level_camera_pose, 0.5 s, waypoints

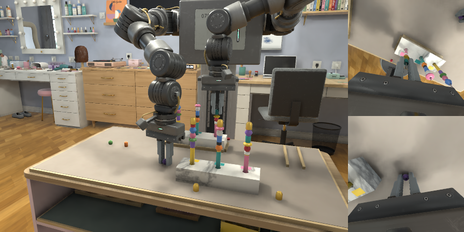R -26 330 731, 0 100 1, -84 0 55, 16. L 149 208 873, 0 100 0, -100 0 8, 12. Base. Camera 355, 0 25 97, 100 0 0
R494582433500600501416500555016 L537552468500600500400500508012 B500500500

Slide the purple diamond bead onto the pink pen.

R494583433500600501416499555013 L537552468500600500400500509024
